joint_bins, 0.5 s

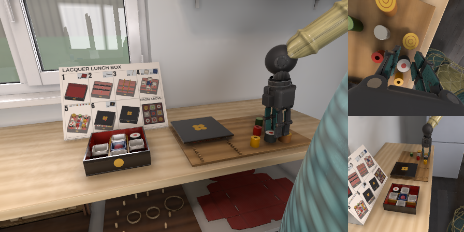R joints 145 28 30 124 -60 -55 142, 596 -180 64, 1 -12 -99, -99 -14 1, 37. Torso joints 526. Base. Camera 29 233 356, 93 -10 -36, -11 -99 -3

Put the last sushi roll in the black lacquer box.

137 123 143 122 145 114 118 83 128 128 128 128
